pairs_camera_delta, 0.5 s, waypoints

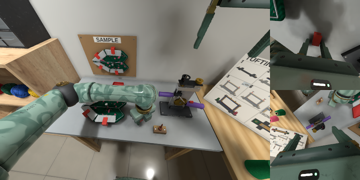R 222 -107 226, 0 68 73, -91 -30 28, 110. L 35 161 482, -1 69 72, 84 -38 37, 38. Base. Head 5 47. Camera 476, 0 -69 -73

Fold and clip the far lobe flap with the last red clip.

R: position x=+0 y=+0 z=+0 | L: position x=+0 y=+0 z=-1 rotation rx=+0.2 ry=+0.0 rz=+0.0 grip=-38 | base forward=+0 left=+0 turn_left=+0.0
